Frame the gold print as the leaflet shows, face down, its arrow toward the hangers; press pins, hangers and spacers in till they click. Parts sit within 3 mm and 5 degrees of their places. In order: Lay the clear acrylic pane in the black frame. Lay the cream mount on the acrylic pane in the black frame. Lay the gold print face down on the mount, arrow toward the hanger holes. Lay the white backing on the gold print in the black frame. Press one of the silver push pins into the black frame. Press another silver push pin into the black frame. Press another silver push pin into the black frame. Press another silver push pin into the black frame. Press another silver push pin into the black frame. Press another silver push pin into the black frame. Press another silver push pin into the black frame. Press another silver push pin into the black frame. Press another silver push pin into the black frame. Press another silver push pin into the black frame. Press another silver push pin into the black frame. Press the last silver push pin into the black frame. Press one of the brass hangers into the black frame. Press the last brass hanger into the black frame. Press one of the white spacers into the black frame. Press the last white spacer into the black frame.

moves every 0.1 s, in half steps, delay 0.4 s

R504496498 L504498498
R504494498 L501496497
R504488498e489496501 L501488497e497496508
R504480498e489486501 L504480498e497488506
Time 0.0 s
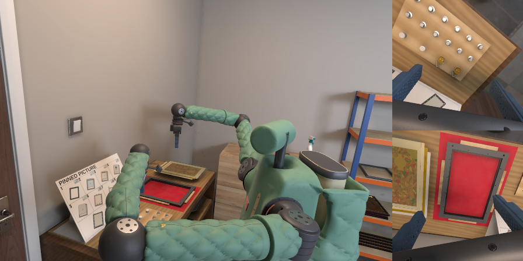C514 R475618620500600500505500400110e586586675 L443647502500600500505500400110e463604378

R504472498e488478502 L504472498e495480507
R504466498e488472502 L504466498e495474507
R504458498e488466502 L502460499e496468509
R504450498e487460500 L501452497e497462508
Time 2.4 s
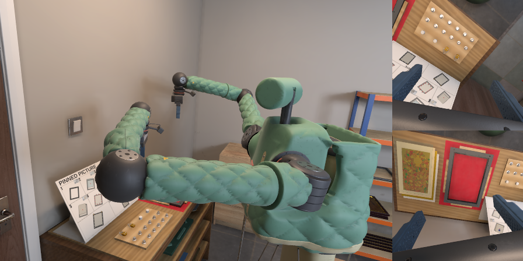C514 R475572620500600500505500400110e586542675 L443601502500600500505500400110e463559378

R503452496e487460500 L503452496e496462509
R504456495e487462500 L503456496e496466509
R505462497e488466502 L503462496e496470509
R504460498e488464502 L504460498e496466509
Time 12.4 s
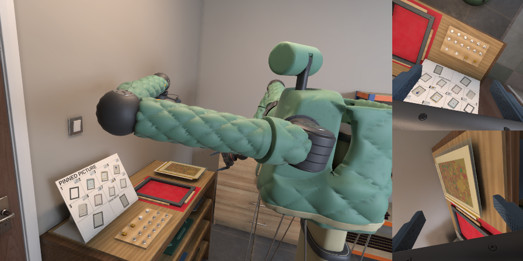C514 R540662664416546530544589485110e637524674 L459572529500600500486500401110e454529403

R480538506503500510500
R478538505502500508497
R471538508
R465534511
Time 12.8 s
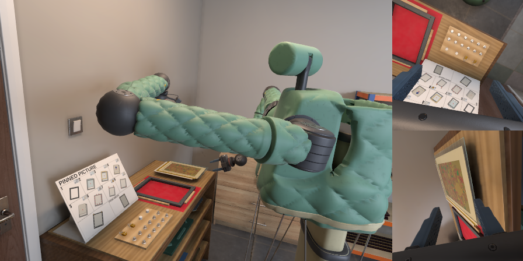C514 R536671666413539531537592487043e632536677 L459573530500600500486500401110e454529404

R467526510
R472516508
R477508507
R482506505500502500478
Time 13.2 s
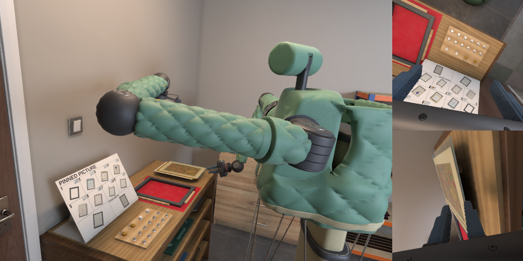C514 R530680668411534531532594488022e626547679 L459573530500600500486500401110e454529403

R490502503
hold
hold
R504496498500500500500
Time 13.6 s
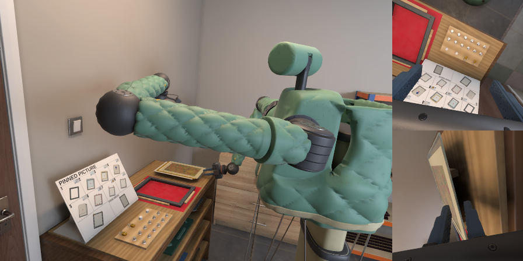C514 R523685670411534532532594488022e623553679 L459573530500600500486500401110e454529403

R504486498502500504500
R501476497503498510500
R498460496507500519500
R495448491510500524500
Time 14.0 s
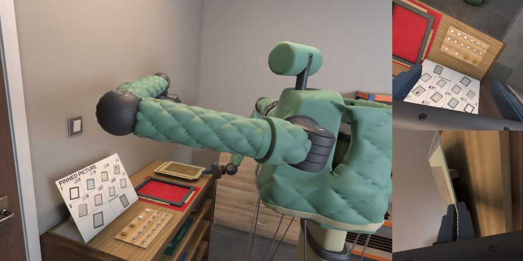C514 R522685671411533533531594488004e622555679 L459572529500600500486500401110e454529403

R493448474507498523500
R487456453507498517500
R476466431506500511500
R470480416
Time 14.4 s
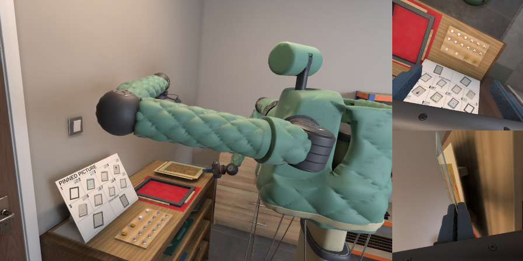C514 R522680671409523533522597492003e622555679 L459573530500600500486500401110e454529403

R464488404
R459492400
R457496396
R458494398
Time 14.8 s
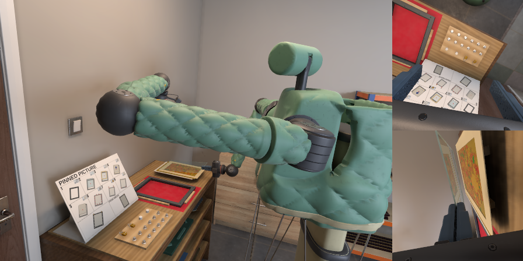C514 R518672662406510534510599497001e621557679 L459573530500600500486500401110e454529403

R458494398
R459496400498498501500e449570488
R459496400e446568487
R464496408503498501500e449568484
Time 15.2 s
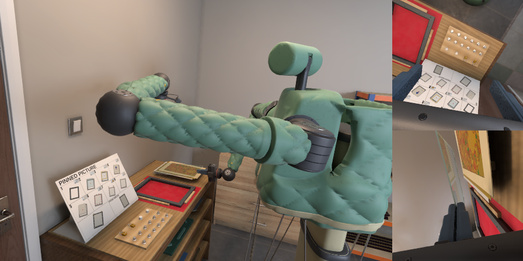C514 R509671641407510534510599497001e615567679 L459573529500600500486500401110e454529403

R469502419504498500500
R474504432504500498500
R479508437505500497500
R484510443505500497500
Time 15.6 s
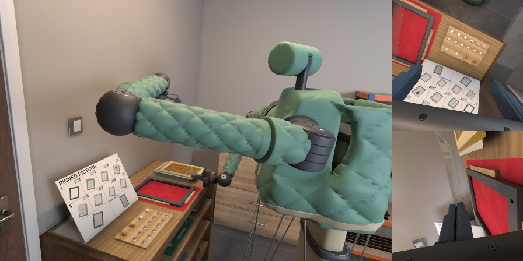C514 R500671619406511534510599496001e606581677 L459572530500600500486500401110e454529404

R489508456504500498500
R492502472
R497500486503498501500
R499498494
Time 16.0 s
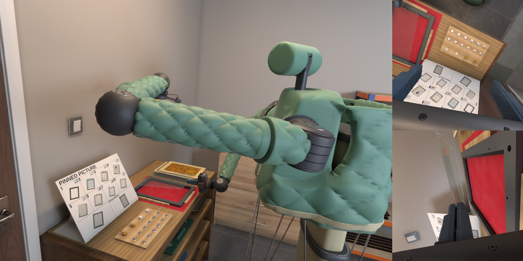C514 R494673603407512534513599499001e597594673 L459573530500600500486500401110e454529404

R501496497501500502500
hold
hold
R501500497501502502500
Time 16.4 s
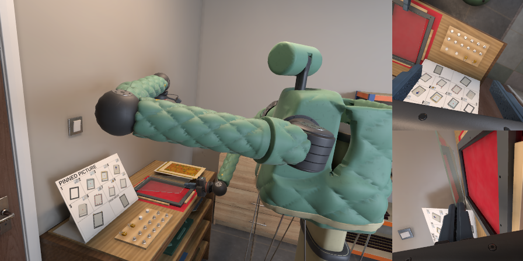C514 R492675596407514534515599501001e594600671 L459573530500600500486500401110e454529404

R499508498
R499514498501502502500e483512493
R501516497
R501516497
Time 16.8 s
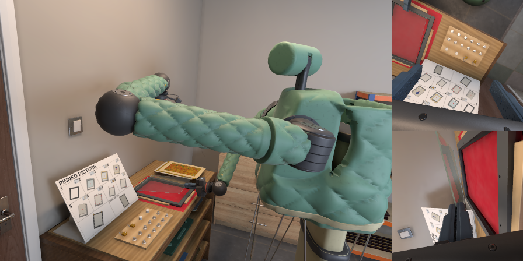C514 R491675596407514534515599501001e593600671 L459573530500600500486500401110e454529404

R502512499
R499504498501496502500
R499498498503494501500
R500498500501496502500
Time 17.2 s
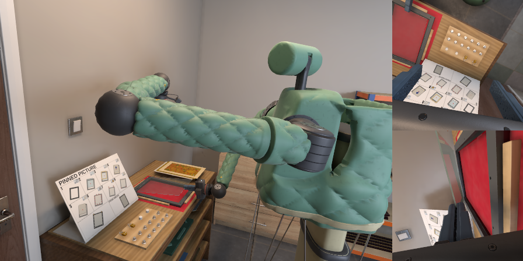C514 R491679596407513535515599501001e591602670 L459573530500600500486500401110e454529404

R499500498498498501500
R499502498495500503500
R499506498490502503523
hold
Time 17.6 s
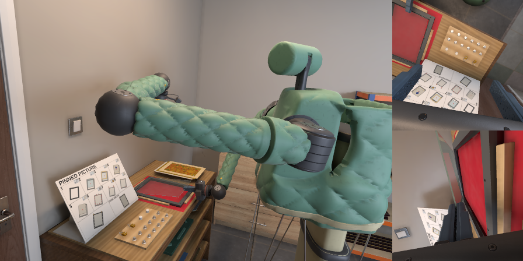C514 R491680597407513533514599502001e592603670 L459573530500600500486500401110e454529404

R503498496498500501500
hold
hold
R502498499498500492500
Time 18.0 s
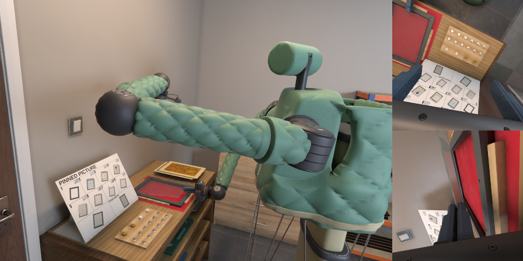C514 R490682597407513533513599496014e592603669 L459573530500600500486500401110e454529404

R499500498494500485500
R497500499493500477500
R497502499490500472500
R499502498488500468500
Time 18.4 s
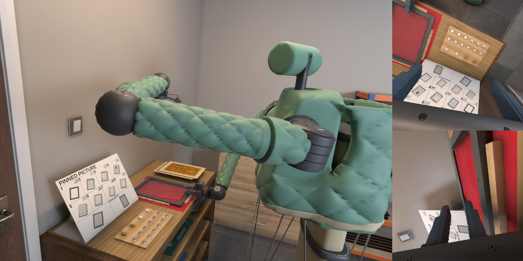C514 R490682596407514533513599496024e592604669 L459573530500600500486500401110e454529404

R500504500487500466500
R498504501487500466500
R499504498490500467500
R499502498490498467500e483472507
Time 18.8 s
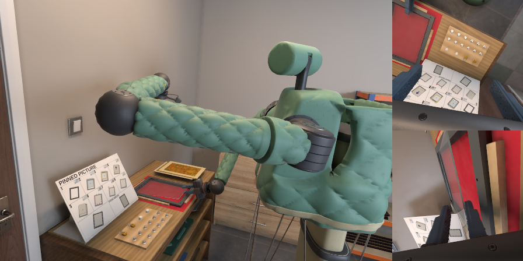C514 R490683597411534532532594489024e592599671 L459573530500600500486500401110e454529404

R499504498488500468500
R499502498488500468500
R503502496491500473500
R511498494494500485500
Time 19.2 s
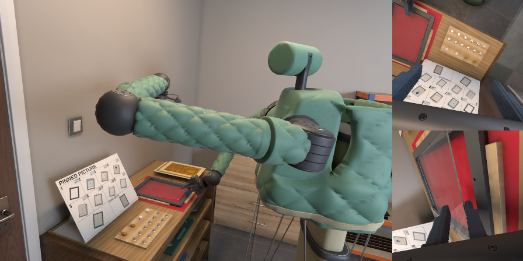C514 R489685597423558528554582481024e592593673 L459573530500600500486500401110e454529404

R519494493
R525484492
R526476489
R521476489
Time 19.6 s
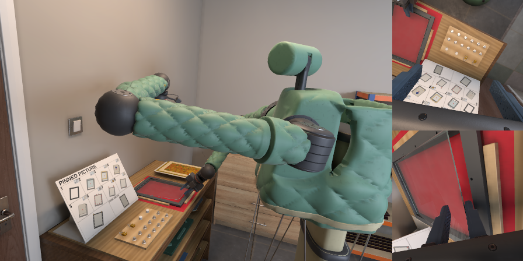C514 R489686597437575522571566475024e590587675 L459573530500600500486500401110e454529404

R516480492
R509488495
R505494497
hold
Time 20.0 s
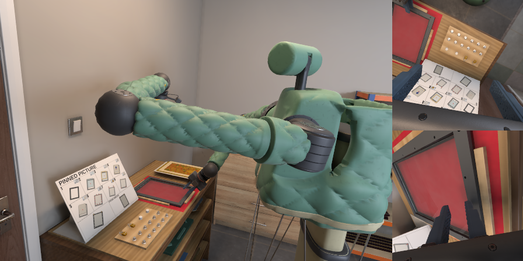C514 R494683595438575522571566475024e592585676 L459572530500600500486500401110e454529404

hold
R507496510501500502500
R514496527503500505500
R526494550503500510500
R537494571505500513500
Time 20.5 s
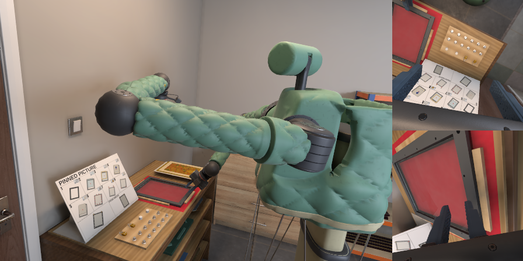C514 R496681594438575522571566475024e593584676 L459573530500600500486500401110e454529404

R544492590507500519500
R547492599508500520500
R549492603508500520500
R548492606508500520500
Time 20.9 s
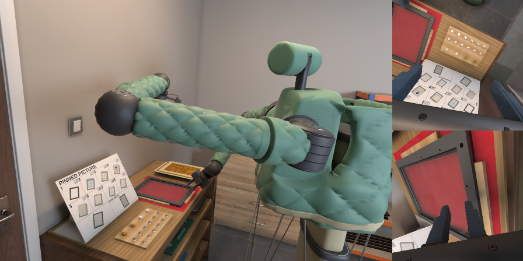C514 R499681601435573523569569476024e599580677 L459573530500600500486500401110e454529404

R547492604508500520500
R550492605507500521500
R551492602507500521500
R547490599507502519500
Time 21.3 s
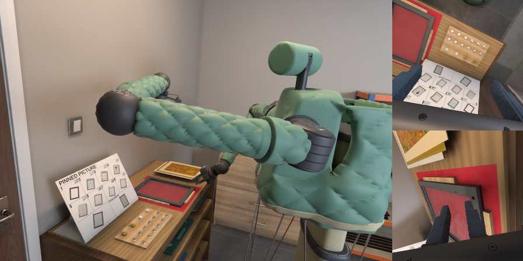C514 R508679623425561526558579480024e614565680 L459572530500600500486500401110e454529404

R544490594507502519500
R540492581507500517497e515488499
R527494556506500511500
R515494528503500505500
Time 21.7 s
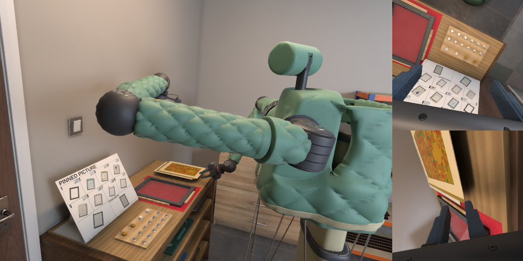C514 R518678646417547529544588484024e623552679 L459573530500600500486500401110e454529403

R509496513
R505496504501502502500
hold
hold
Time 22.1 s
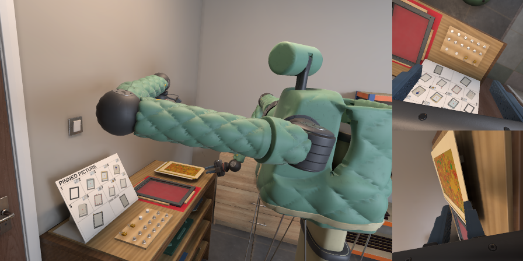C514 R526677664412536531534593488021e627547679 L459573530500600500486500401110e454529403

hold
R494506501
R487514505
R479524507
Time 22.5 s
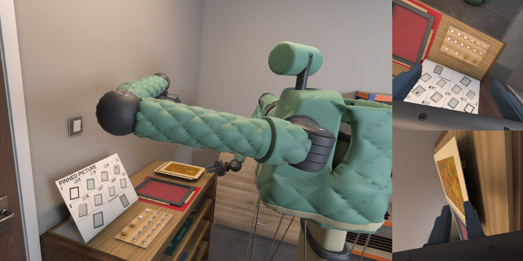C514 R527677666412534532532594488021e627547679 L459573529500600500486500401110e454529403

R474530507
R473524509
R475514508
R480508506
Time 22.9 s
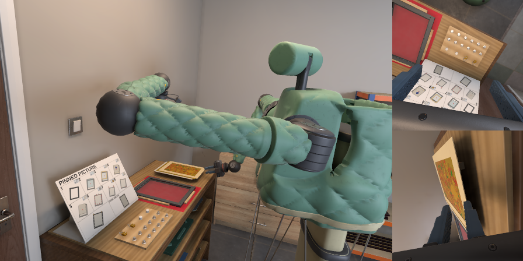C514 R525680667412534532532594488021e626548679 L459572530500600500486500401110e454529403

R483504502503500501479
R489500501
R497498499500500500500
R502496499
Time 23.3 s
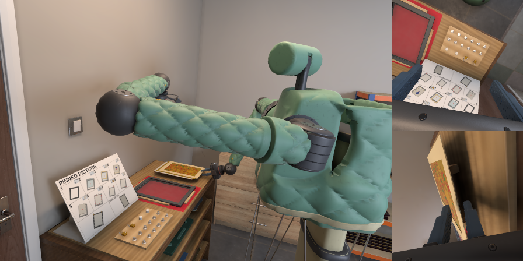C514 R519685669412534532532594488021e622555679 L459573530500600500486500401110e454529403

R504496498
R504488498502500504500
R503478496503500510500
R500462496507500517500
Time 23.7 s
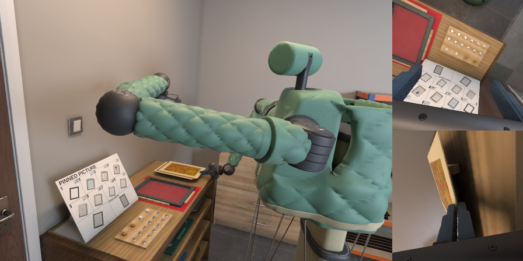C514 R517686670411533532531594489004e621557679 L459572529500600500486500401110e454529403

R498448492509500522500
R493448477508498520500
R489456456506498515500
R482466435503500510500
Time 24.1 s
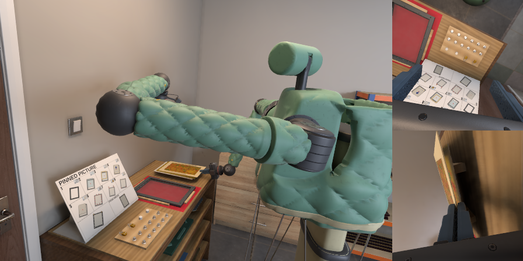C514 R517682670409525533524597491002e621557679 L459573530500600500486500401110e454529403

R476480420
R470490407
R466494400
R466494400
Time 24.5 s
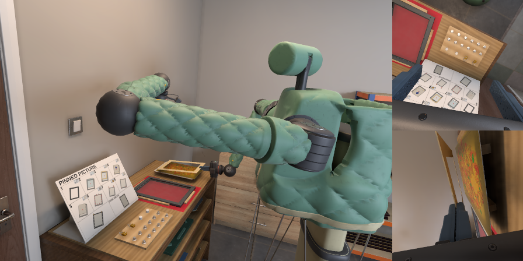C514 R515673663406510534510599497000e620558679 L459573530500600500486500401110e454529403

R466496400
R466496396e450560494
R466494396500498500500
R465494403
